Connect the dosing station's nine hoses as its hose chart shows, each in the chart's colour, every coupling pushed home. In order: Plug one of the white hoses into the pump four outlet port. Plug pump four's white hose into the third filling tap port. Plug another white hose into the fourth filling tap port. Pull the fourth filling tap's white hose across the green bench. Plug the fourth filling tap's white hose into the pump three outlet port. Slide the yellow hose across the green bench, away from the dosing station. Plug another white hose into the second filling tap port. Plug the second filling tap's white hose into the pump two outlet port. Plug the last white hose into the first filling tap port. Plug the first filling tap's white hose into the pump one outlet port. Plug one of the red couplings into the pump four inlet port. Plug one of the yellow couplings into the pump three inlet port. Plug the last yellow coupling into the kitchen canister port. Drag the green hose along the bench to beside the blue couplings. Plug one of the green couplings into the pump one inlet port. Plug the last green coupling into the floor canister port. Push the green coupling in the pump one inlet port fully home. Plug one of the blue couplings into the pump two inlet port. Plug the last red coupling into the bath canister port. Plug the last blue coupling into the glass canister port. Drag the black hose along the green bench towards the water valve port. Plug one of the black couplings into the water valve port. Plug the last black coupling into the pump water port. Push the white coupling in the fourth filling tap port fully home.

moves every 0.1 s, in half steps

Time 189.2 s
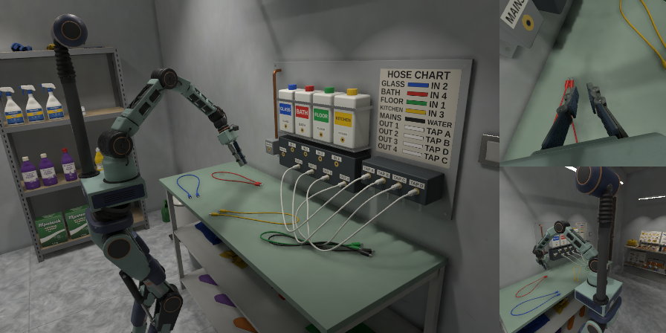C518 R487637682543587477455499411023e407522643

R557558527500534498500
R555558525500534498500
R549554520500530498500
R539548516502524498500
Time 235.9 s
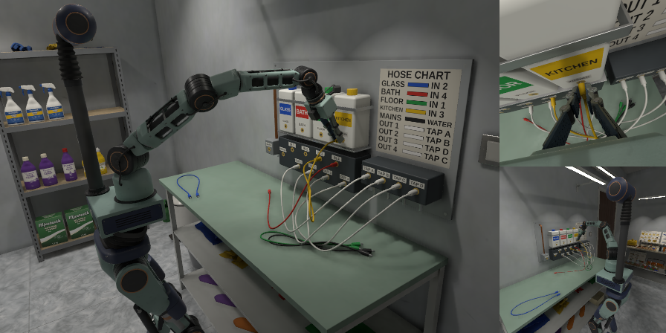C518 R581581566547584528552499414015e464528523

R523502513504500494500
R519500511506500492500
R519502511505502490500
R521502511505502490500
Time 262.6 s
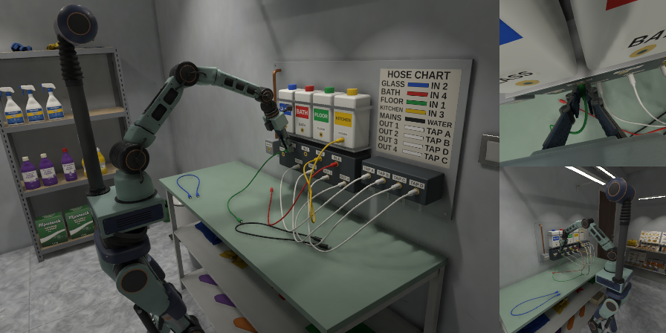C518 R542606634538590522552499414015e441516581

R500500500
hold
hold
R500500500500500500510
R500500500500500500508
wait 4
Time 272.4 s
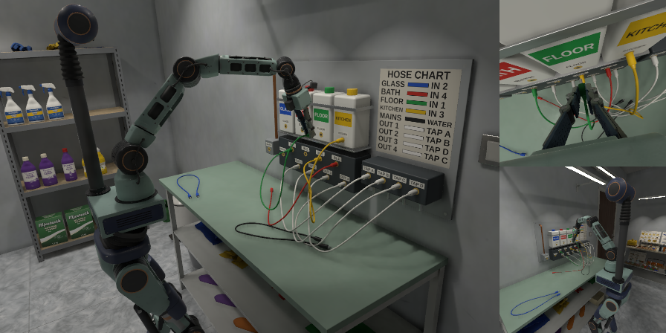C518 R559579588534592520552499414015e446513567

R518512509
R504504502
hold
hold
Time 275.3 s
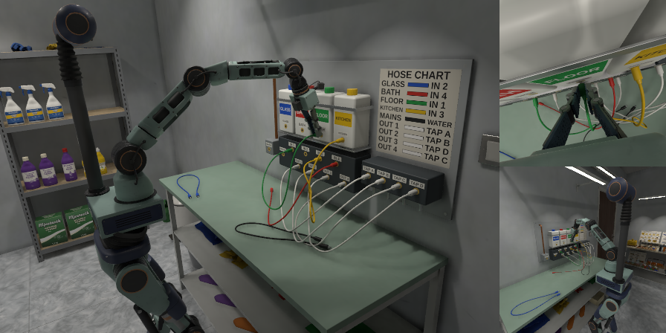C518 R566580592535592521552500414015e455522568

R523500513504500492500
R523502515505500488500
R523502515505500488500
hold
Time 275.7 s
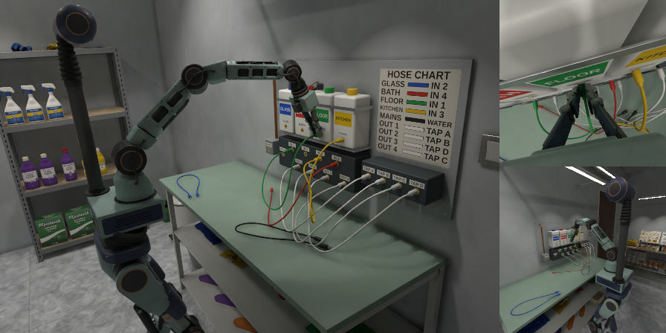C518 R567580593538589523552500415015e453520568

hold
R514498509500500500500
R506498504498500502500
R496498498498500500500
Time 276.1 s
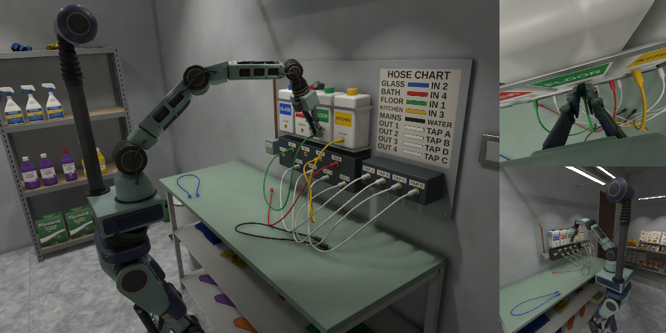C518 R567580593537590522552500415015e454521568

R494498496
hold
R494496496498500502500
hold
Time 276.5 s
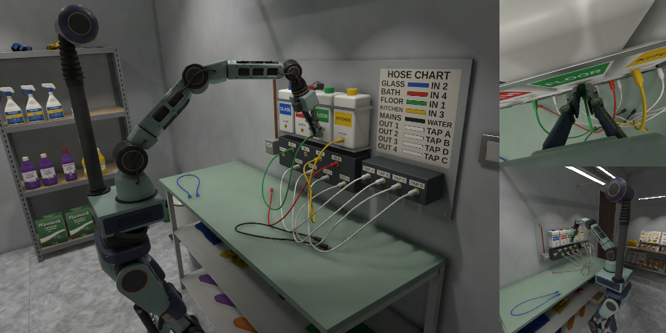C518 R567580593538590521552499414015e453520568

R494496496500500502500
hold
hold
hold
R494498496498500502510
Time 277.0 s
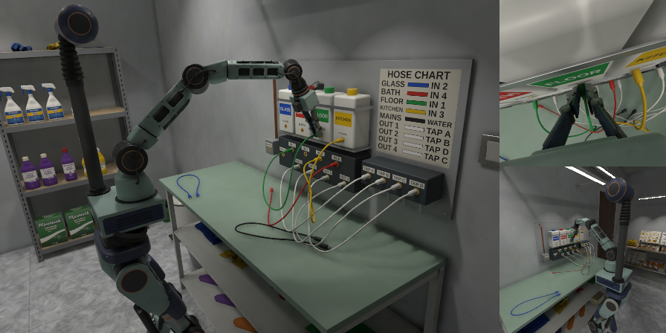C518 R567580593537590522552499414015e453520568

R494498496498500502508
hold
hold
R498498500500500500504
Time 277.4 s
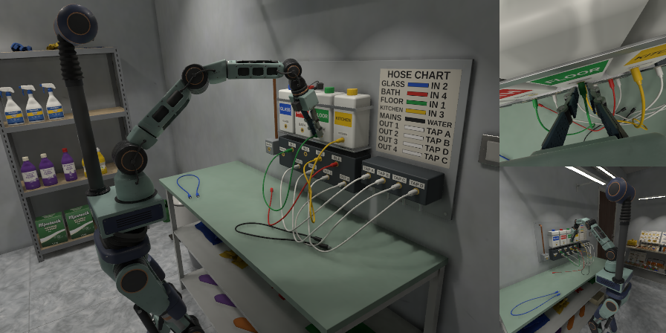C518 R566580592537591521552499414023e453520568

R486478497502500500500
R472458499e474476501
R461456524e465474514
R457468554502500500500e461476522
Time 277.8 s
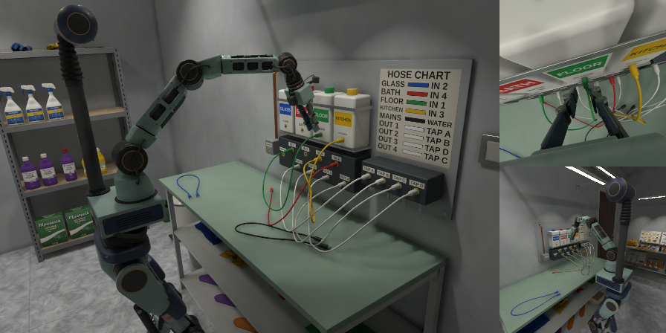C518 R561573594537590522552500414027e448515569

R456490574
R454510580500500498500
R454524578500500498500
R450534573502500498500
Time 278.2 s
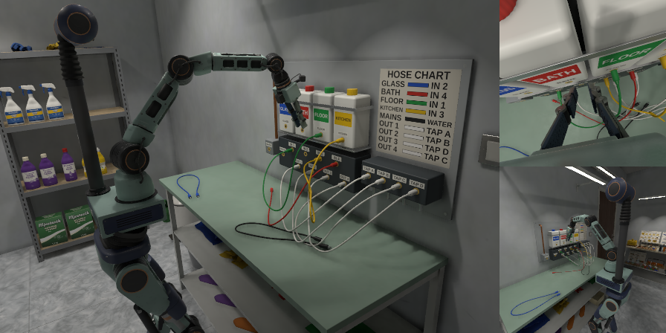C518 R551574611538589523551500414027e438511575

R447540565502500498500
R443546559502500498500
R449548553502500498500
R454552542
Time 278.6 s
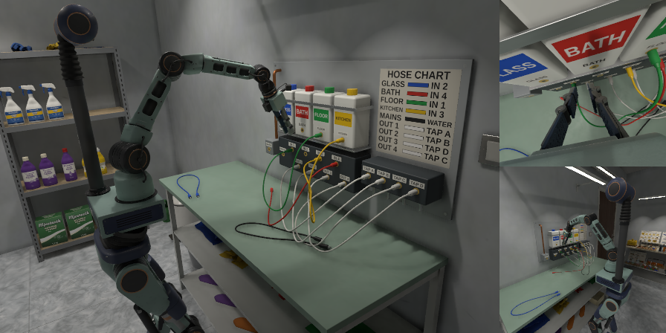C518 R539584624540588524551500414027e429508579

R470550534500500498500
R481548527502500498500
R495544518
R505534512
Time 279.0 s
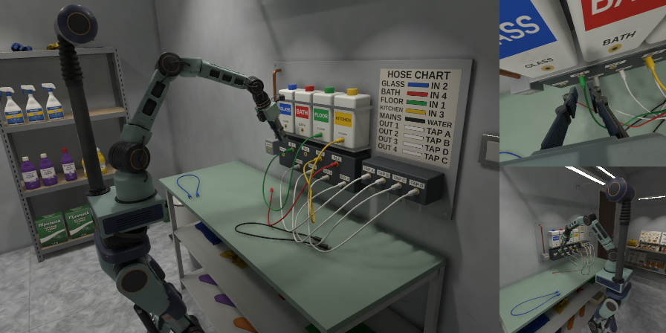C518 R535594630541587525551500414027e427509582

R506518506
hold
hold
hold
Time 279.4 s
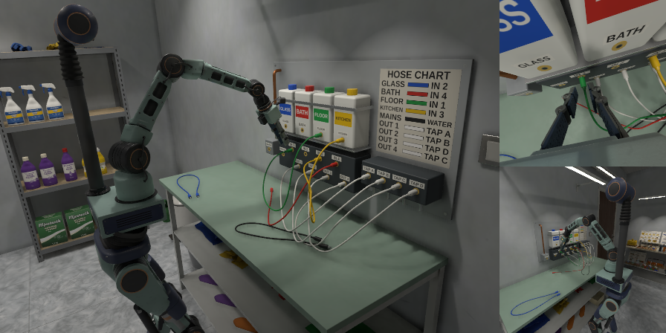C518 R535597631541587525551500414027e428510583

R508516504
R516532507
R521540511498500500500
R518534509
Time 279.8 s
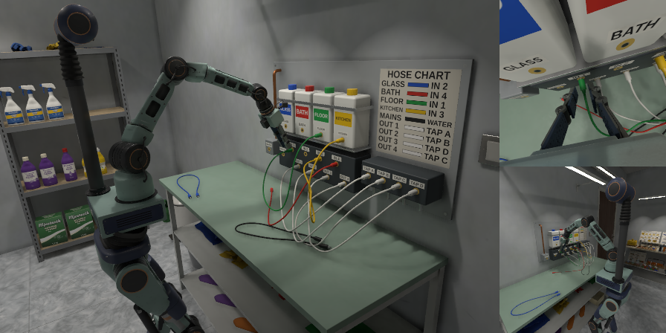C518 R538601632541588525551500414027e432513585

R512526507
R510518505500500498473
R506510504
R502504502500498496500
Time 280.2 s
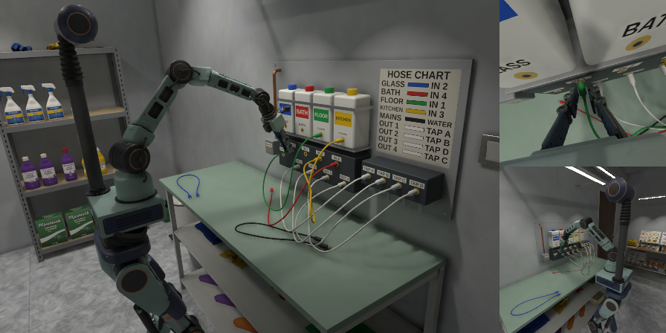C518 R541607634542588524551499414023e434516587

hold
hold
hold
hold
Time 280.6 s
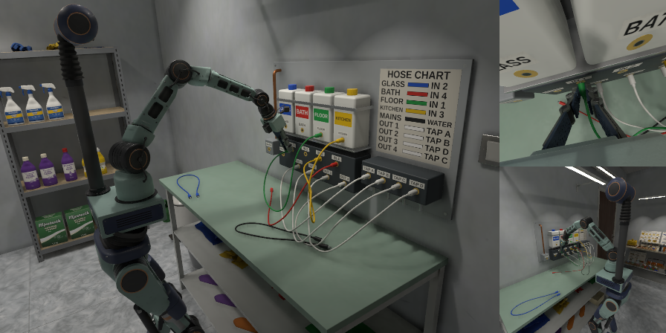C518 R541607634543587525552498415015e434516587

hold
hold
R506498504
R514498507e507512512
R519498511
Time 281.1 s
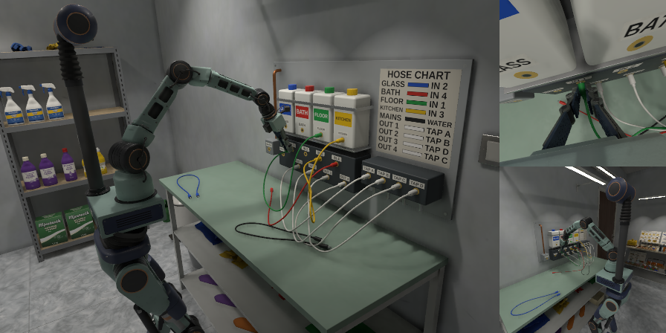C518 R541607634542588524552499415015e435517588

R519498511
R516500509504502494500
R516500509507500490500
R519500511507500490500
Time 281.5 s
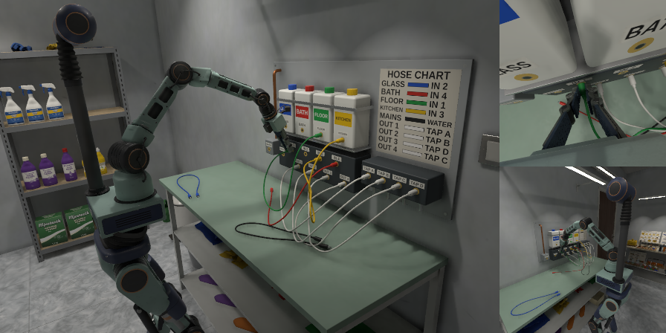C518 R541607634543587525552499415015e435517588

R519500511506500492500
R521500511502500494500
R519500511500500498500
R510498505500500500500
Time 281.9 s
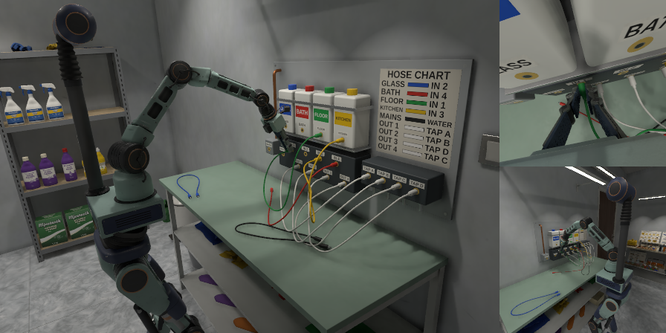C518 R541607634543587525552499415015e435517588

R500500500500500500500
R498500498
hold
hold
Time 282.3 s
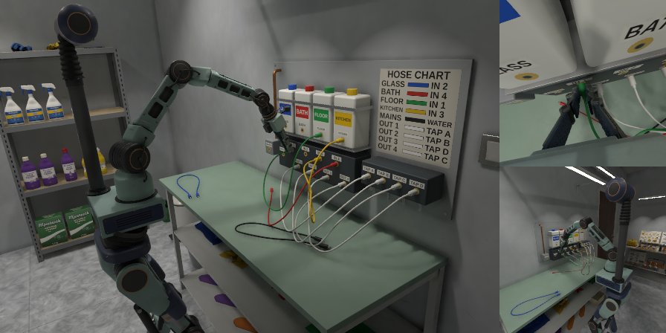C518 R541607634543587525552499415015e434516587

R500498498500500500510
R500498498500500500508
hold
hold
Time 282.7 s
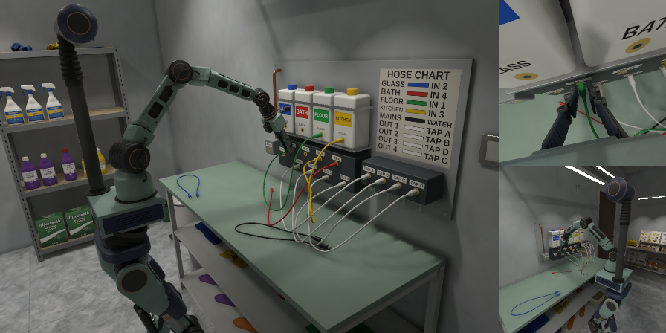C518 R541606634543587525552499415023e434516587

R488492499
R466474496
R450468499500506504500
R442478505496514508500
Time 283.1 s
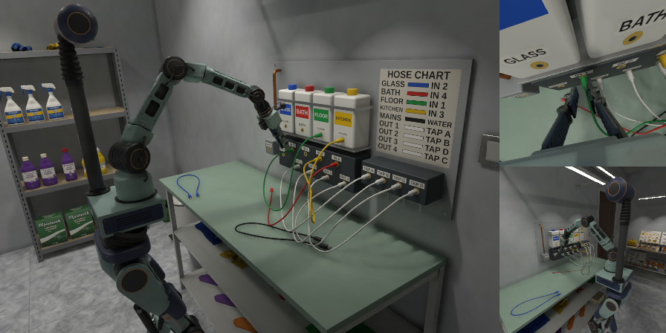C518 R535602633542587525551500414023e428511586

R439496513493520512500
R431506519493526516500
R427512522491530518500
R427516524491532518500
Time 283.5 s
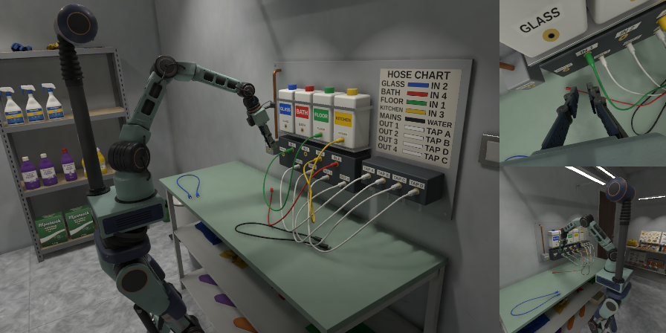C518 R520602637536592513534500406023e419512592

R425522526493532520500
R425524526495532518500
R427524524497532516500e470520532
R423528524499532516500
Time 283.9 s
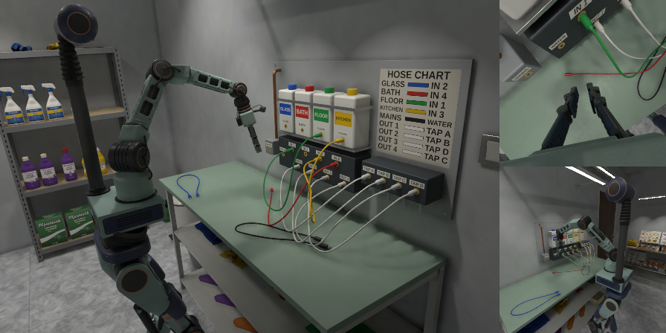C518 R504607643526597503510500401023e412515599

R421530524499534516500
R421530524499534514500
R419532524501534510500
R419534522500534508500
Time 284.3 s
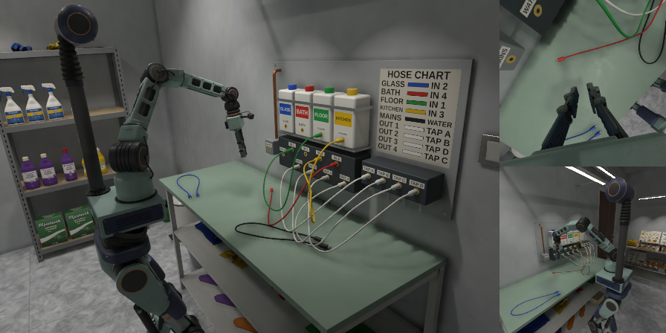C518 R487614648516599497484500401023e405518604

R419534522500536506500
R419534522500536504500
R417536520500536500500e443516519
R419536518498536498500e439520519
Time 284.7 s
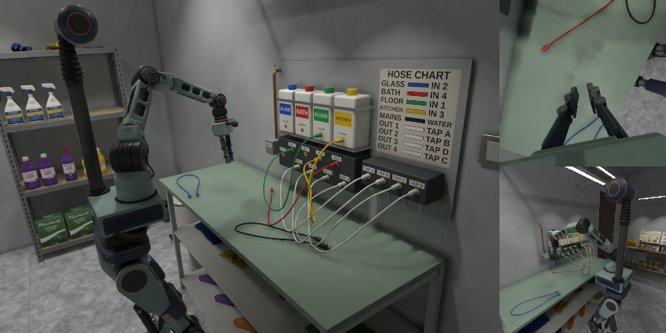C518 R469621653513599494458500409023e394521607

R419536518496536496500e437524519
R423536516496534494500
R423538514494534492500
R423538514492534490500
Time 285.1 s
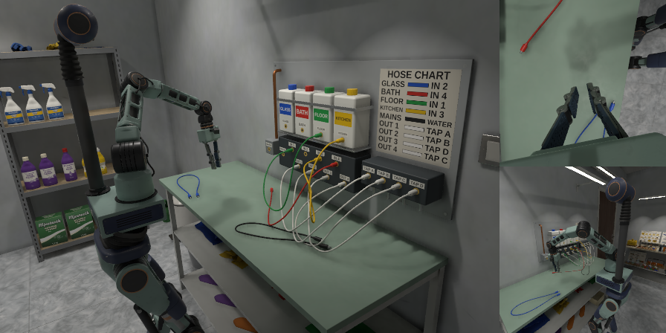C518 R454628656515598489438500421023e381527611

R425538514490534491500
R428536512488532491500
R430538509486532491500
R430538509486532491500
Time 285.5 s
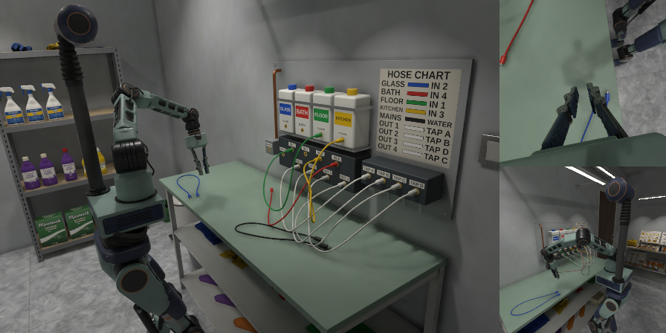C518 R437636659518595476420500440023e369538616

R432540507484530491500
R434542507482530491500
R440542505484530493500
R450540503486526495500
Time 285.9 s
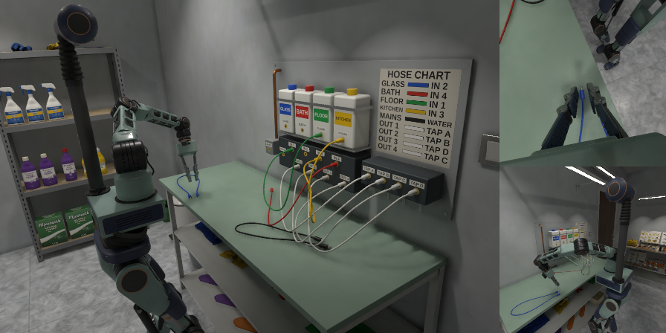C518 R421646661517589459407500462023e365552621

R462538502488518497500
R476538501494510500500e503544514
R486528501e498524506
R494512500
